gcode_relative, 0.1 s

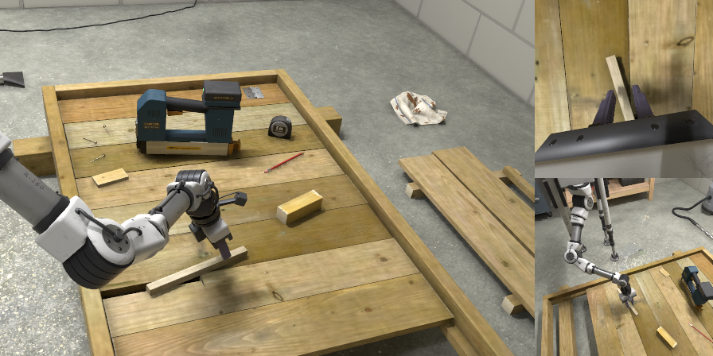R 782 106 202, 36 4 -93, 18 -98 3, 30. Camera 386 -915 1224, 35 73 -59, 93 -35 11

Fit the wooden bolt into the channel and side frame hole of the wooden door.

G91 G1 X5.7 Y3.1 Z-4.1 A0.2 B0.2 C1.1 S55.1
